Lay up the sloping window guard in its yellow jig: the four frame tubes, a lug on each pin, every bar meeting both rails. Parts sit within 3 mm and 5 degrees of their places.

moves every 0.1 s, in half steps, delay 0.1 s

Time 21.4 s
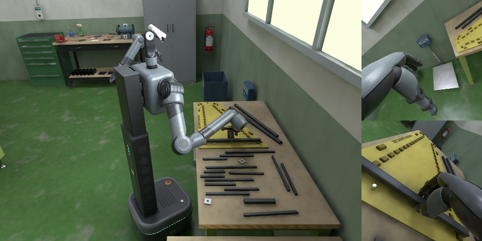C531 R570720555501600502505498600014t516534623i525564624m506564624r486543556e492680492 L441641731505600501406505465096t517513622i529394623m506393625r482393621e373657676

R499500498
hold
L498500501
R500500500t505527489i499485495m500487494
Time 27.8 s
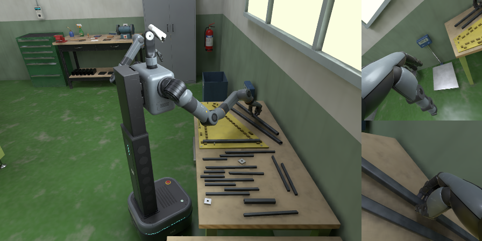C531 R626714627505600502594495534013t516533623i525563624m506563624r487541557e535680558 L441641731505600501406505465096t517513622i529394623m506393625r482393621e373657676

hold
hold
hold
hold
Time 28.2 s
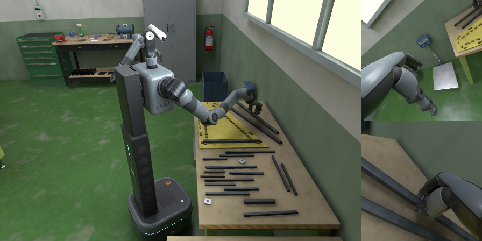C531 R626714628504600502594495534014t516533623i525563624m506563624r487542557e535680558 L441642731505600501406505465096t517513622i529394623m506393625r482393621e373657676

R499494498
hold
hold
hold
R491490498
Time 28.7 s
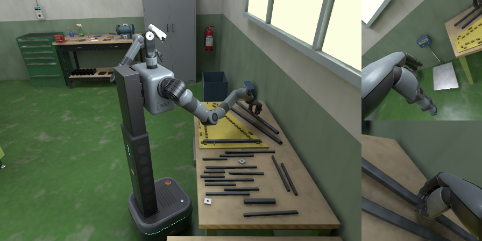C531 R626714627504600502594495534013t516533623i525563624m506563624r487542557e535680558 L441642731505600501406505465096t517513622i529394623m506393625r482393621e373657676

R481482499500502500500
R458474499500504500500
R432472499500508500500
R402480499500512500500
